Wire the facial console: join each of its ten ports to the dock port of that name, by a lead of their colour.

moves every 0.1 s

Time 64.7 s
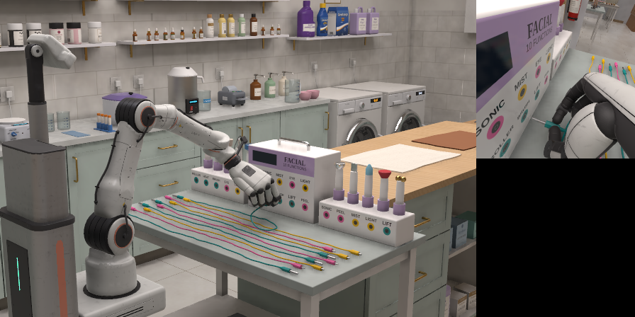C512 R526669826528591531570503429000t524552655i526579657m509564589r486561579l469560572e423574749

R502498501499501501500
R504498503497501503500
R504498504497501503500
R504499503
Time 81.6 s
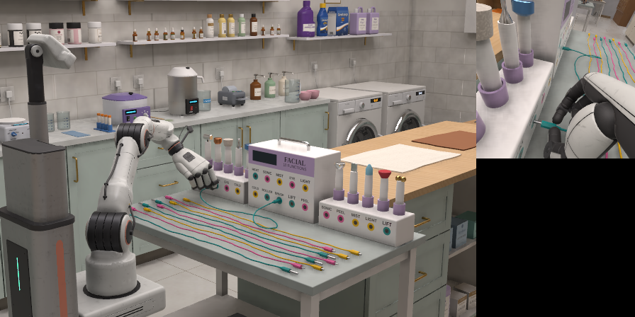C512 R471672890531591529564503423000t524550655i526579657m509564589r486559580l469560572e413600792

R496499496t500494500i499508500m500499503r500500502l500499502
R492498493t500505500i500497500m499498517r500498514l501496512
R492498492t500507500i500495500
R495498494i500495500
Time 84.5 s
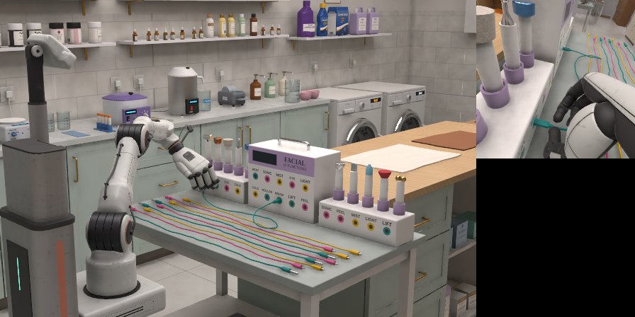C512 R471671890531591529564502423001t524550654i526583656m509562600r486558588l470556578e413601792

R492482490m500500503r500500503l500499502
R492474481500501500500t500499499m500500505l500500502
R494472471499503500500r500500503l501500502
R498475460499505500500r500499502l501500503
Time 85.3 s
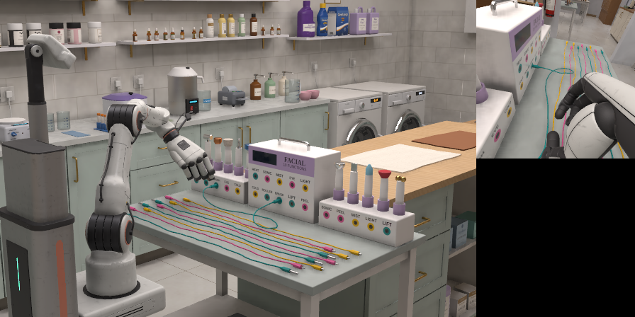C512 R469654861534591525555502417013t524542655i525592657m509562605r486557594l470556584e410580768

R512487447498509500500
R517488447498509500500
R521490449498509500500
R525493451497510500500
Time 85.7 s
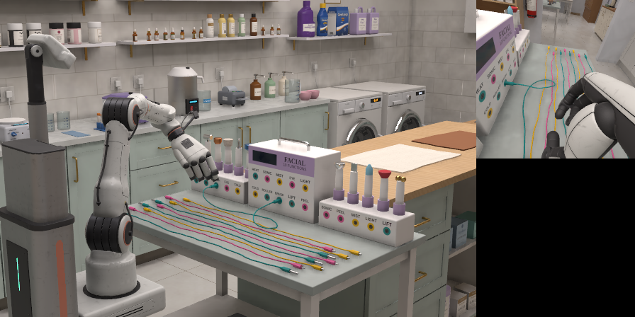C512 R476649839537591520545501411013t524542655i525592657m509562605r486557594l470556584e411574754

R528494452497510500500
R531495454498510500500
R534496455498511500500
R537498457498511500500
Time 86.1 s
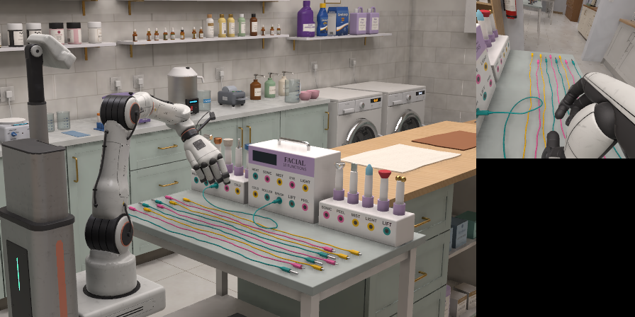C512 R489647819539591513532500405013t524542655i525592657m509562605r486557594l470556584e412571746

R539498459498510499500
R538499460498510499500
R539500460498510499500
R539500461498510499500
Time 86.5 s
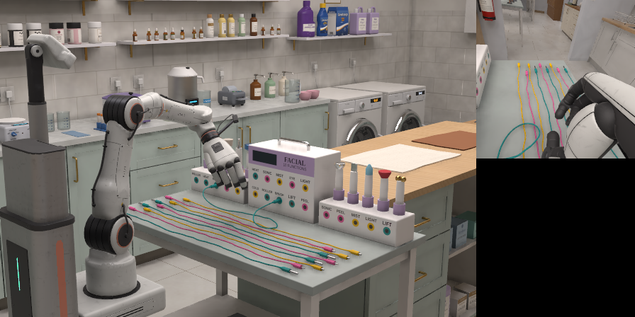C512 R505647801540591506518498402013t524542655i525592657m509562605r486557594l470556584e415571743

R539499461498510499500
R540500461498510499500
R540500461498510499500
R540501462499510499500
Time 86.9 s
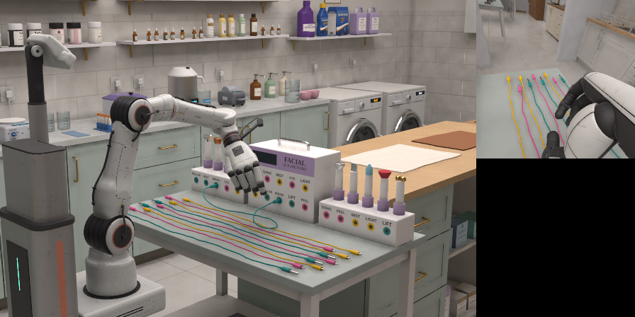C512 R522647784540592498504496400013t524542655i525592657m509562605r486557594l470556584e421572743

R541502462499509499500
R543503463498509499500
R543504466498510499500
R544506468498510499500
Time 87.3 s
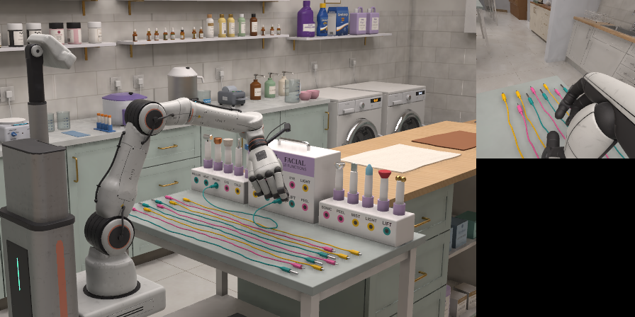C512 R540648768539592491490495401013t524542655i525592657m509562605r486557594l470556584e432576746

R546509469498509498500
R546511472499508498500
R547513476499508498500
R549516478499508499500
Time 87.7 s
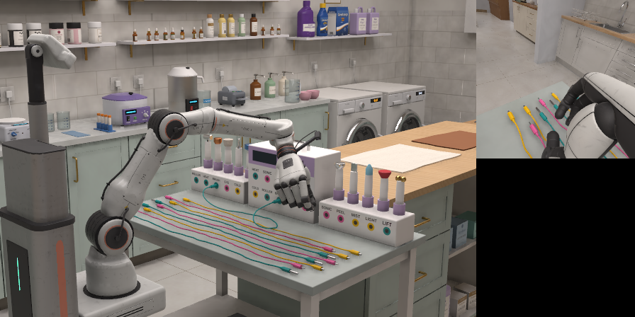C512 R560653756538591485477494403013t524542655i525592657m509562605r486557594l470556584e449585749

R548518482499508499500
R546518483499507498500
R544519484499506498500
R536521485499505498500
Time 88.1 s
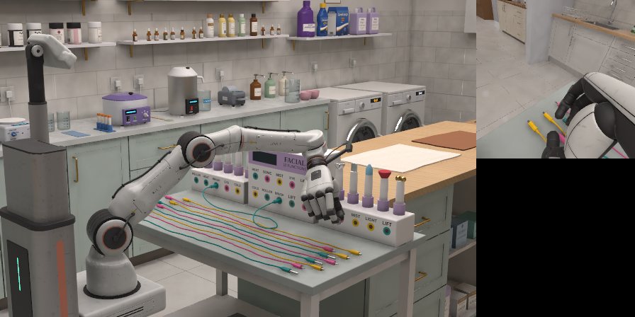C512 R580661748536591479466492406013t524542655i525592657m509562605r486557594l470556584e469604753

R528524487499503499500
R519522490
R511518493500500498500
R504509497500500498500
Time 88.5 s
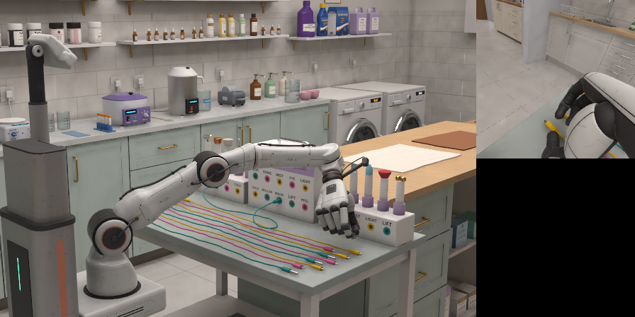C512 R589671743536591477462492408013t524542655i525592657m509562605r486557594l470556584e478617753

hold
hold
hold
hold
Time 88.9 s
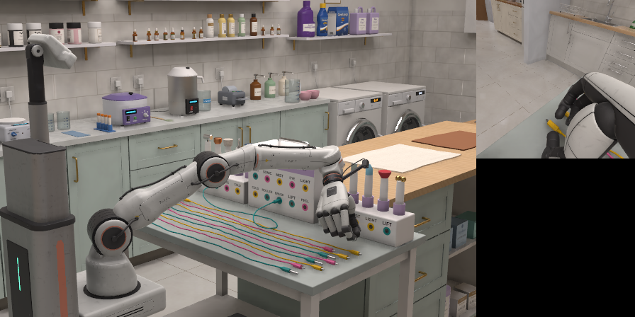C512 R590672743536590477462492408013t524542655i525592657m509562605r486557594l470556584e478617753

hold
hold
R498499501
hold
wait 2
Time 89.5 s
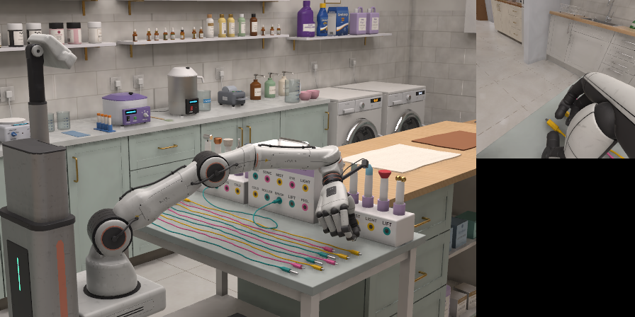C512 R589672743536590477462492408013t524542655i525592657m509562605r486557594l470556584e477617753

R498504495t500504500i500495500
R496510490t500502499i500497499r500500499
R495513487501500500500t500501500i500498500r499500500
R496512489i500498499r499500500
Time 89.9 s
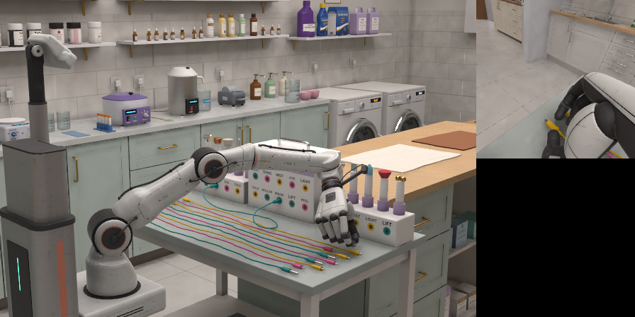C512 R588677739536590478462492408010t524544654i525589657m509562605r485557594l470556584e476613751

R497512492t501503499i501495498m500500498r500500498l501500498
R498511497t500503500i500496500m500500501r501500500l501500500
R498508499t500504500i500496501
R499504500i500497501l500500501
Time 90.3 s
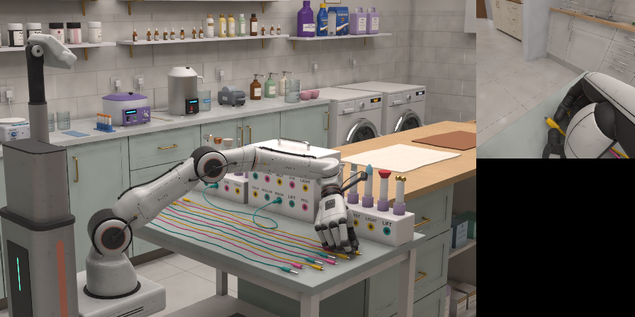C512 R588681738536591478462492408004t524547654i525585657m509562605r486557593l470555584e476612750

R499501500t500503500i501495500
Rt500503500i501495500
Rt500504500i501495500
Rt500501500i500499499m499500500
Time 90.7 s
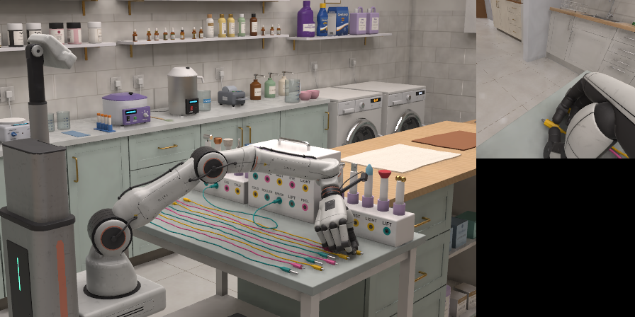C512 R588682738536591478462492408000t524551655i526580657m509562606r486557594l470555584e476613750

Rt500503498i500497497m500500496r500501497l500500497
Rt501506497i501494496m500499495r500500496l501501496
Rt501506497m500500495r500500496
Ri501494498m500500495r500500496l501501496
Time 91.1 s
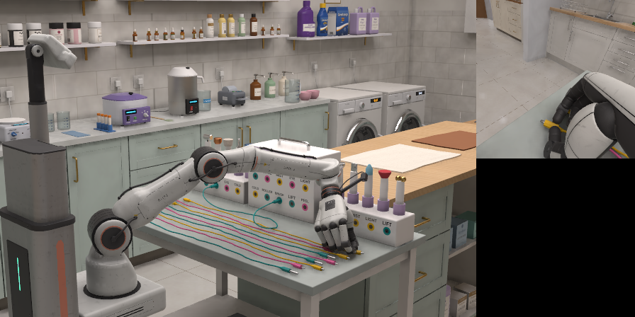C512 R588682738536591478462492408000t524551654i526579656m509561601r486557590l470556581e476613750

Rt500503499i500497499m500500495r500500496
Rm500500496r499500496l500501497
R499498500m500500496r499501496l500501497
R499493500t501503499m500500496r500501496l500501497
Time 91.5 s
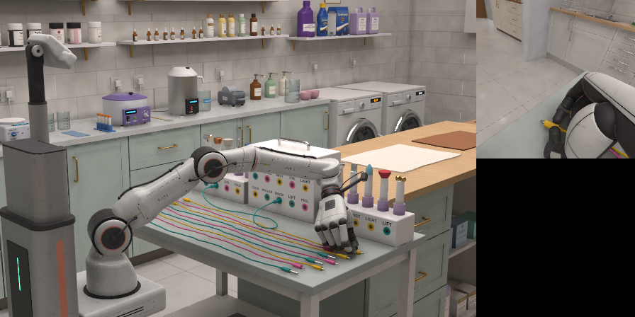C512 R588682738536591478462492408000t524551654i526579656m509562594r486558584l470558576e476613750

R498486501
R496476502m500501497r500502498l500501498
R494468504500498500500
R490462508501493500500
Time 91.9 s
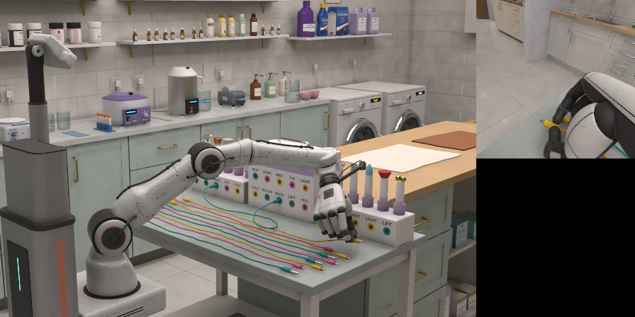C512 R587673739537591478464493407000t525551654i526579656m509563591r486559582l469559574e474609750

R485457512501487500500t501504498i501496498m500501499r499502499
R481455515501484500500t501505498i501495498r499502498l500500499
R480456517501483501500t501506498i501494498
R477461521502482501500t501507497i501493497
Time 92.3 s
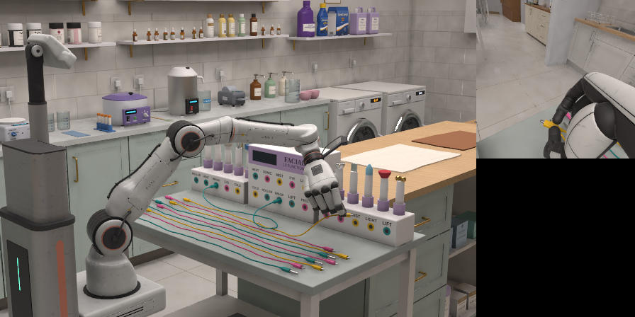C512 R580654746540591488485494401000t525551654i526579657m509564590r485561580l469559573e459592747

R474466525502482501500t501508496m500500499
R470474531502483500500t501509496i502492496
R468484534502485500500r500500499
R467495537501487500500
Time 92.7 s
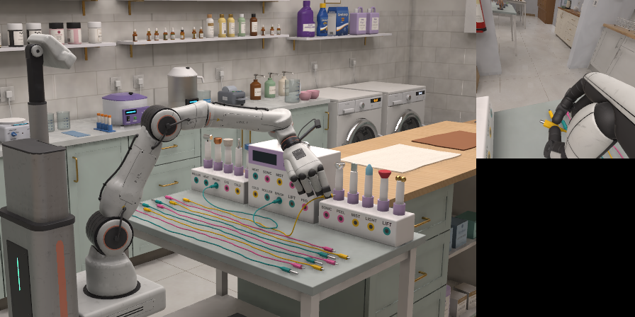C512 R568644760541591501511497401000t524552654i527578657m509564589r485561580l469559573e442579744

R467503538501489501500
R467509539502490501500
R468510539502491500500
R468510538501491500500
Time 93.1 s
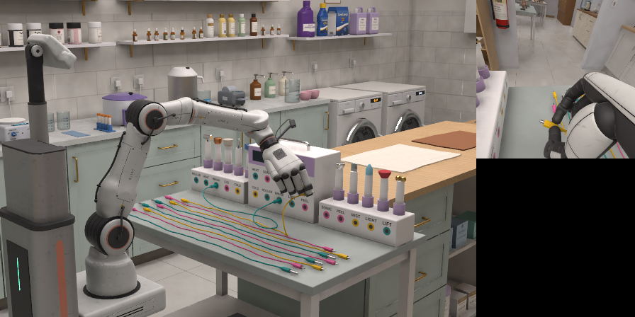C512 R554647778540591509526498404000t524552654i527578657m509564589r486561579l469559572e431575743

R468511538501491501500t501507497i500493497
R468511538501491501500t502508496i501492496
R468510538502491501500i501493496
R467511539502491501500
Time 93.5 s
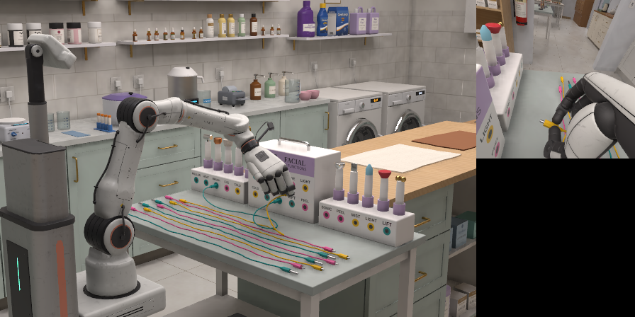C512 R538652797538591516540499408000t525552654i526578657m509564589r486561579l469559572e425573744

R468511539502491501500i501492496
R468511538501490501500t501509496
R468510538501490501500
R469510538502491501500
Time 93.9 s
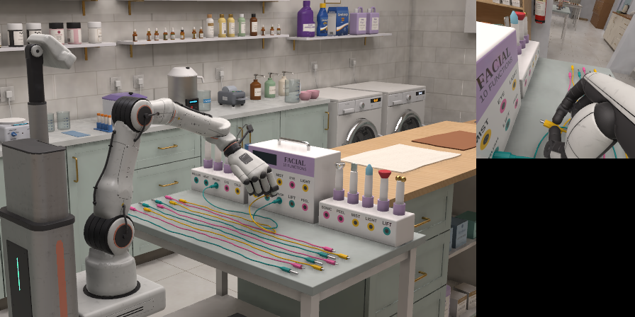C512 R524657815536591522553500415000t524552654i526578657m509563589r486561579l469559572e421573746

R468511539502491501500
R468511538501491501500
R469511538501491501500
R470510538502490501500
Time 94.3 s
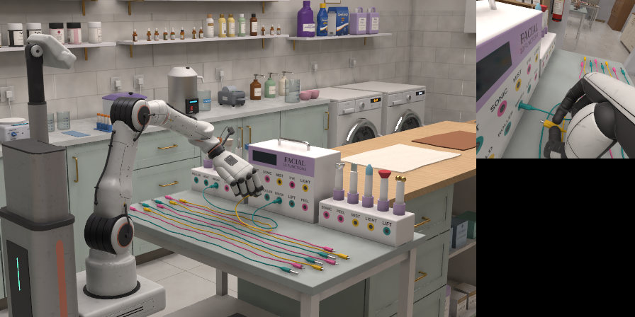C512 R511662832532591527563501422000t524552654i526578657m509563589r486561579l469559572e419574750

R472511538502491501500
R482512535502493501500
R496512531501495501500
R507510522
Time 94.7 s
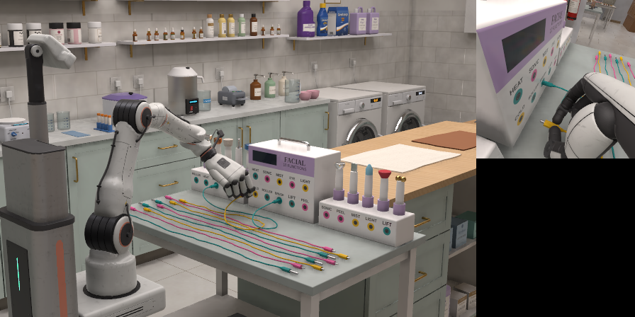C512 R504668847529591530570502428000t524552655i526578657m509563589r486561579l469559572e419576758

R511507514
R509503506501499500500
hold
Rt502507496i502493496
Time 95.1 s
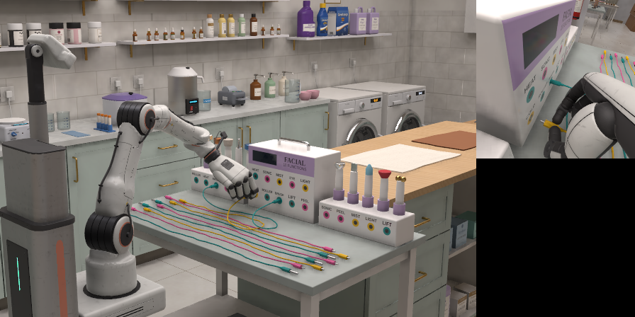C512 R507669850528591531570502429000t524552654i526578657m509563589r486561579l469559572e421579762

R500499499t502505498i501496498m500501500l501501500
Rt501504498i500497498
R500499499m500500501l501500500
R500498498r500500501
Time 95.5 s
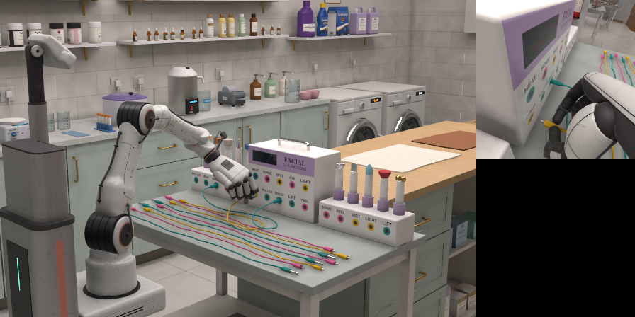C512 R507670850528591531570502429000t525552654i526579657m509564589r486561579l469560572e421578762

R501498497l501499501
hold
hold
hold
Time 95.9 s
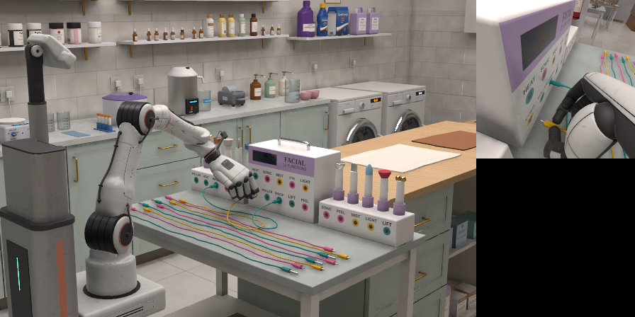C512 R507669850528591531570502429000t525552654i526579657m509564590r486561581l469559573e421578761

R502499503497500503500
R505499506495499506500
R506500506496499504500i501496498
R505499504t501505498i501495498r500500499
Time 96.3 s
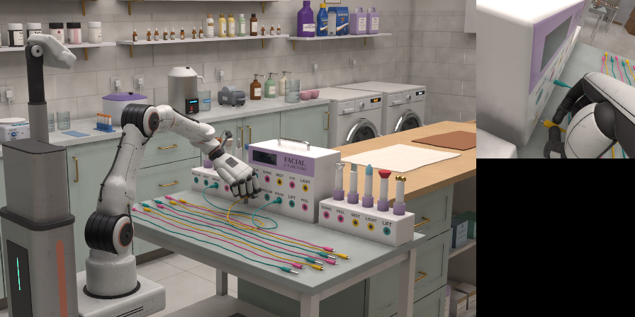C512 R509670852523594526571502430000t525552654i526579657m509564590r486561581l469559573e424581765

R503499503500500500500t501504498i501497498
R503499502
R503499502
R504498503
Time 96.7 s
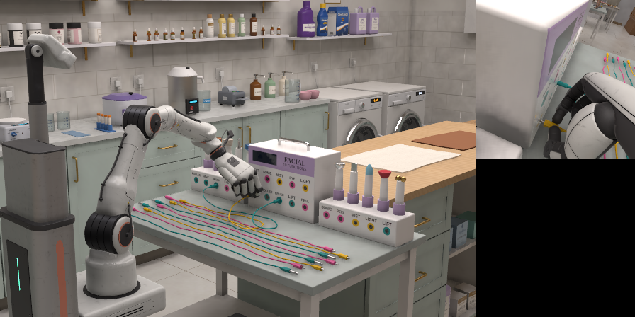C512 R510670854523594526571503429000t525552654i526579657m509564590r486561580l469559573e425582767

R504499503
R504499503
hold
Ri500495498
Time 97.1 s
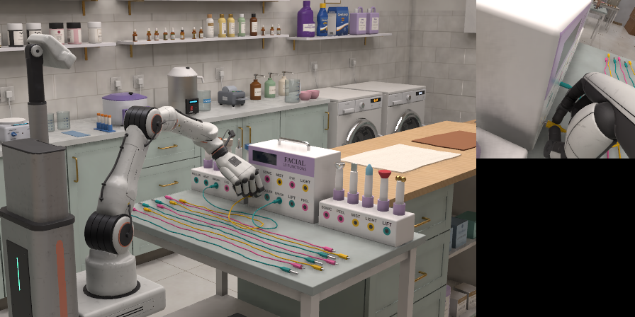C512 R512670855523594526571502429000t525552654i526579657m509564590r486561580l469559573e426583768

Rt501505498
Rt501506497i501494497l500501499
Rt502509496i502491496
R501499500t503515493i503486493m500500501l500500501
Rt503518491i503483490l501500501
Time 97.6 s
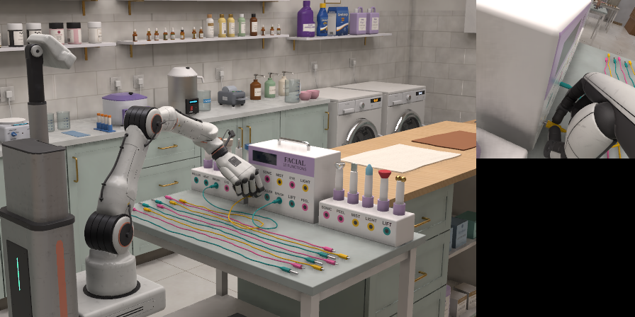C512 R512670855523594526571502429000t525552654i527579657m509564590r486561580l469559572e426583768

R503499502t503519491i503482490m500500499l501500500
R504498504i500481489
R503498504t505517491i498480488
Ri503481488
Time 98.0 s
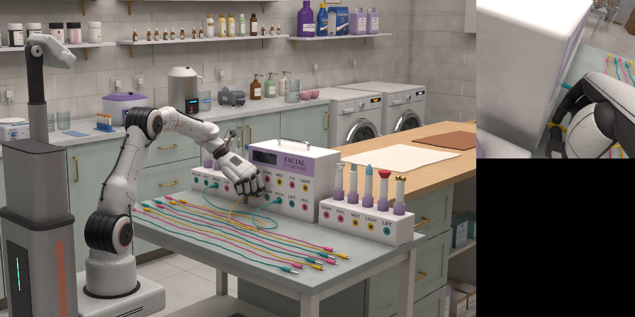C512 R513670856523594526571503429000t523553655i526579658m509564589r486561580l469559572e426584769

hold
hold
hold
Rt505521488i504480487
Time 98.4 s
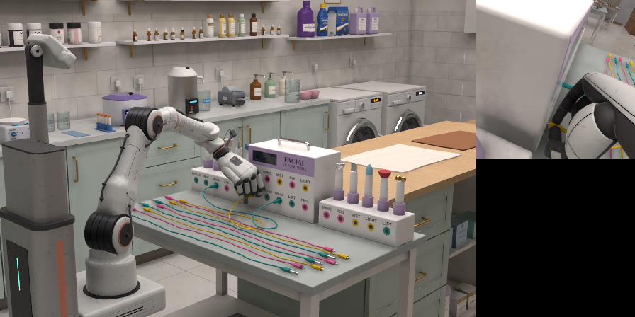C512 R513670856523594526571503429000t524553655i526578657m509564589r486561580l469559572e426584769

R502499501i504479487
hold
R502498502t505521488i503478486
hold
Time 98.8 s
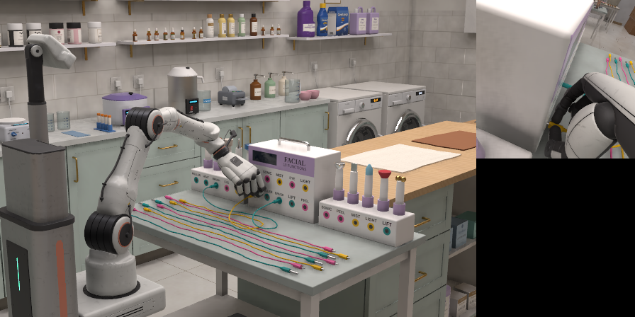C512 R513670856523594526571503429000t524553655i527578658m509564589r486561580l469559572e426584769

hold
R501498500t504515492i502484491
R499498499t501505498i500495498
Rt499499500i499500500
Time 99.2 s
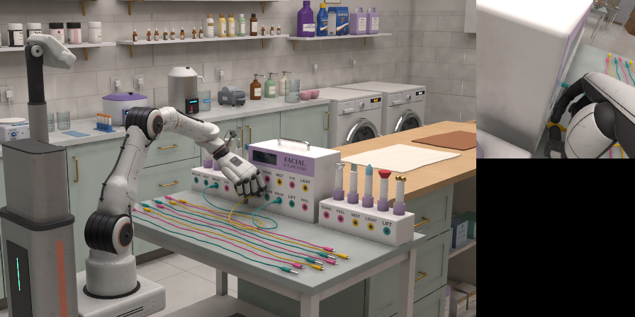C512 R513670856523594527571503429000t524553655i528579658m509564589r486561580l469559572e426584769

R499498500t499498500i498501500
Rt500498500i500502500
R498499498t500497500i499503500
R493499492t501494500i499508499m500499503r500499502l500499502
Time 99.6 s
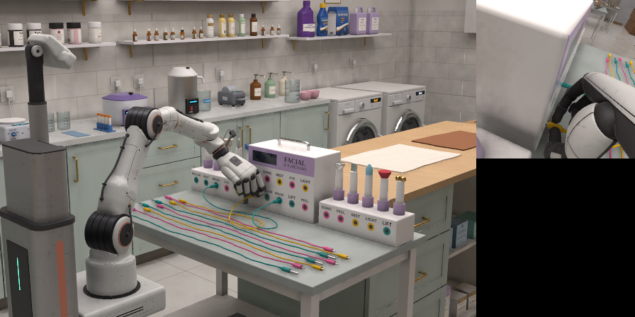C512 R512670856523594526571503430002t524550655i527582658m509564589r486561580l469559572e426584769

R487499486t501504500i499496499m499498516r500496514l501496512
R486499485t500507500
R490499489t500507500i499494500
R495499494t500505499
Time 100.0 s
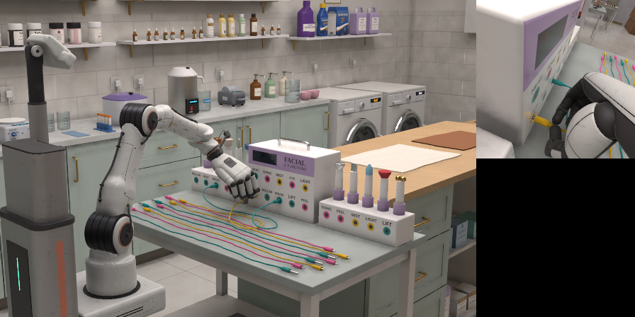C512 R508670851523593527571503430000t524555655i526578657m509561604r486557593l470555584e423580764

hold
Rt500503500i500500499
Rt500499500i500498499
Rt501501499i502495498m500501500r500500499l501500499
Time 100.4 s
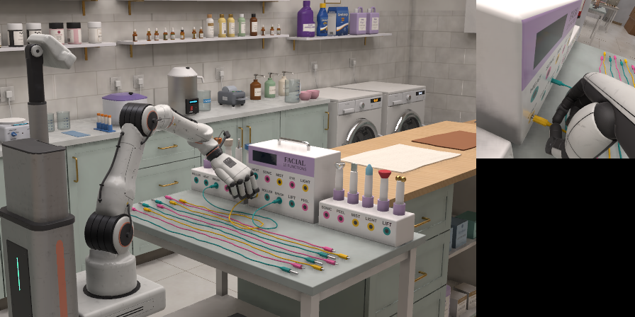C512 R507670850523594526571502429000t524558655i526579657m509561605r486557594l470555584e423580764

Rt501504498i502492497m500500496r500500496l501501496
R502497501t501507496i502491495m500500495r500500496
R504496503t501505497i501494497m500500495r500500496l501501496
R506497504t500501500i500499500m500500496r500500496l501501496
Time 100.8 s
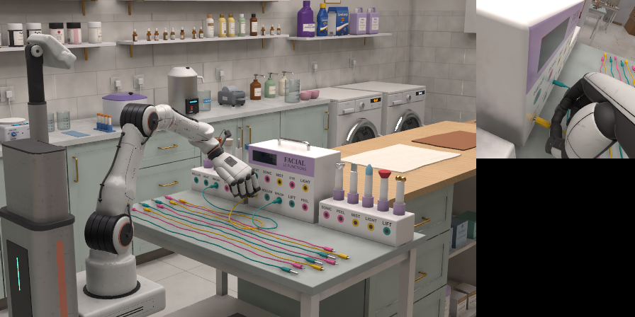C512 R508669852523594526571502430000t525558653i528574656m509562599r486557589l470557580e423580765

R506499505t500499500i500500501m500500496r500501496
R505500504i500501500m500500496r500501497l500501497
R505499504i500500499m500501498r499502498l500500499
Rm500501500
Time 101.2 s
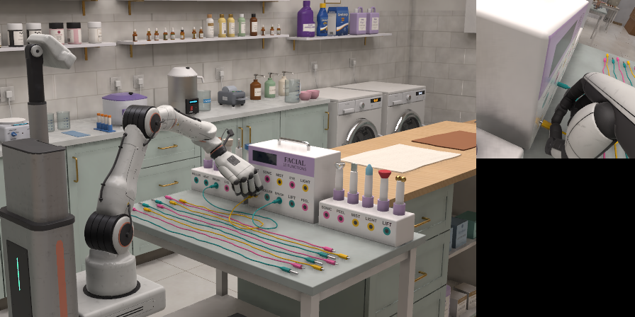C512 R511669854523594526571502430000t524557653i528576656m509562595r486558585l470557576e425582767

Rt500502499i500498499m500500502r500501501l500500501
Rt501506498i501494498m500500501r500501500
Rt501508497i500492496m500500497r500501498l500501498
Ri500493497
R499500498t501502499i500498498m501500500r500499500l501500500
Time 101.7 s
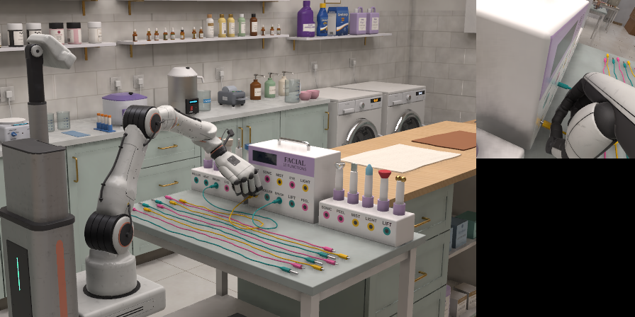C512 R511669854523594526571502430000t524558653i527574655m509563594r486559584l469558576e425582767

R498500497t500493501i499507500m500500503r500500504l501497504
Rt500487503i498513501m500499511r500500506l500499504
Rt500488503i498512502r500499504l500499503
Rt500493501i499507501m500500507r500500503l500500502
